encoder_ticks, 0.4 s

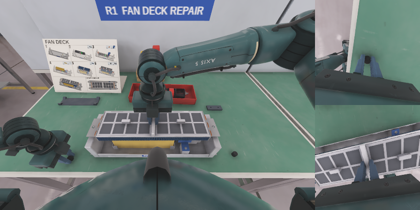R joints 104 14 -100 109 -80 79 -87, 353 14 153, 1 1 -100, 0 -100 -1, 12. L joints 103 91 -132 133 -111 68 -44, 273 348 15, 2 -2 -100, 100 0 2, 17. Torso joints 368. Base. Head 0 47. Camera 109 0 496, 68 0 -73, 0 -100 0
3233,2204,905,3291,1139,2943,1061,12,3224,3087,548,3566,788,2827,1549,17,368,0,0,2048,2047,2583

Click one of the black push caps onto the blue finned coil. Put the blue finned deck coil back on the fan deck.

3216,2207,893,3292,1124,2930,1060,0,3224,3087,548,3568,787,2827,1551,0,368,0,0,2048,2048,2583
